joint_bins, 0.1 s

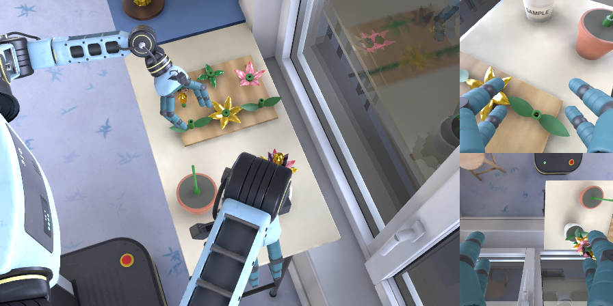R joints 138 45 -114 98 -56 97 139, 439 -202 456, 0 0 -100, 0 100 0, 112, tips 19 -66 131, 19 66 131, -19 66 131, -19 -66 131. L joints -4 43 -4 101 -99 65 -151, 457 247 96, 32 -63 -71, -89 -45 0, 72, tips 19 44 131, 19 -44 131, -19 -44 131, -19 43 131. Torso joints 784. Base. Camera 329 -411 1263, 14 40 -90, 95 -32 0

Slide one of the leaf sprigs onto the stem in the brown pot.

128 128 128 128 128 128 128 255 128 128 128 128 128 128 128 128 128 128 128 128 129 125 125 122 127 125 123 113 128 127 128 128 128 128 128 128 128 128 128 128 128 128 128 128
